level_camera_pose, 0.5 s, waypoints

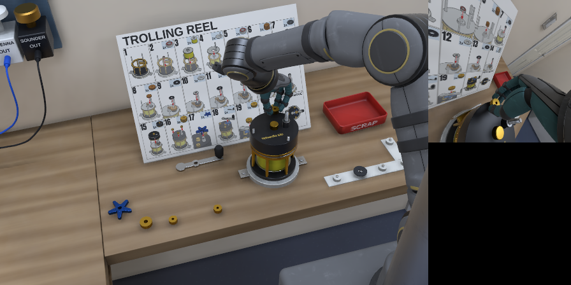R 92 695 797, 0 100 0, 76 0 65, 11, tips 14 27 104, 20 50 105, 5 50 105. Base. Camera 1658, -4 70 71, 100 6 0
R523674449500600500576500565011t500500500i500500500m500500500 B500500500

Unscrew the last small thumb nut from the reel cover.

R523674449500600500471500596000t501515495i500494498m500496498
